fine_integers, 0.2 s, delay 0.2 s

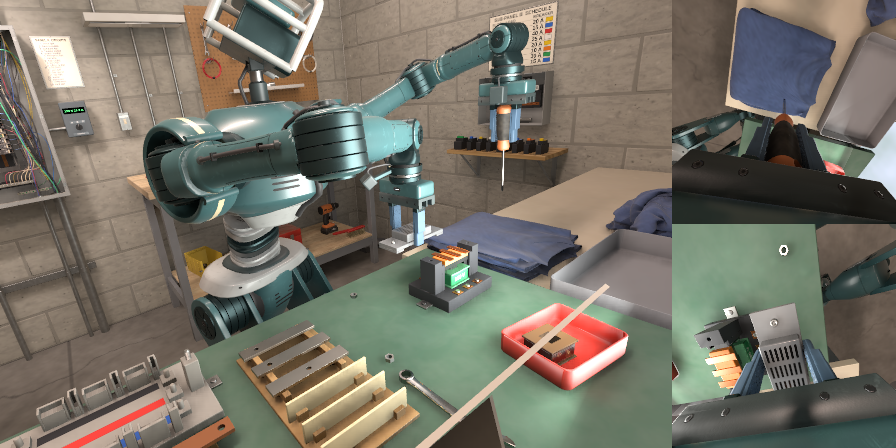R 311 91 103, 0 -1 -100, -95 31 -1, 51. L 431 371 267, 0 0 -100, 97 -24 0, 33. Base. Camera 643 -582 401, -58 75 -33, 81 58 -10
31090,9107,10293,18475,-25401,132,5126,43075,37137,26663,-24779,-19301,55,3270,0,0,0

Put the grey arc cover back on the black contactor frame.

39443,7061,12456,18465,-25372,98,4130,43101,37117,26696,-24777,-19300,54,0,-6,-10,-1
